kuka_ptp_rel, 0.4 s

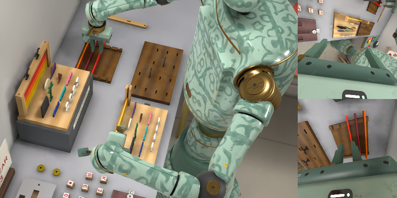R joints 24 43 -25 95 88 -119 -3, 421 -358 122, 0 1 -100, 91 -41 -1, 22. L joints 59 49 -52 87 148 -118 49, 438 225 304, -27 -58 -76, -33 -69 64, 110. Torso joints 467. Base. Camera 624 1014 1628, -19 -58 -80, -98 20 9

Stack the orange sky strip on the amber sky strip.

R: PTP_REL {A1 5.97, A2 -5.70, A3 1.21, A4 -26.41, A5 -12.26, A6 15.72, A7 -25.10}
